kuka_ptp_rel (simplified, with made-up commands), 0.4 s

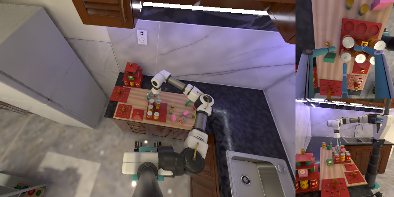R joints 79 30 -84 84 -99 89 84, 549 -61 157, -1 1 -100, -86 51 2, 72, tips 0 -42 199, 36 21 200, -37 22 200. Torso joints 481. Base. Camera 43 -3 1136, 46 1 -89, 2 -100 0

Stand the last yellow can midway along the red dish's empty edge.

PTP_REL {A1 -0.19, A2 10.83, A3 0.92, A4 -0.01, A5 0.77, A6 -0.33, A7 -13.26}
GRIP(71.9)
